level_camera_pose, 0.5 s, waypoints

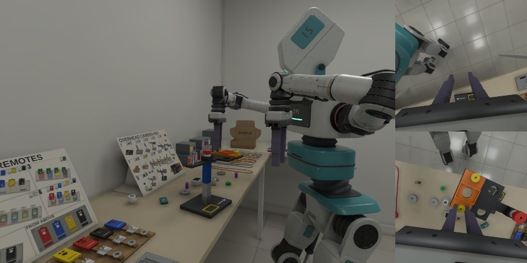R 95 209 1091, -1 100 -4, -36 -4 -93, 23. L 269 191 759, 1 100 0, -59 0 -81, 45. Base. Camera 429, 0 12 99, 100 0 0
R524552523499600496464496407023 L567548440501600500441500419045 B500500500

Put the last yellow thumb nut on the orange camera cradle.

R524553523498600496464496407000
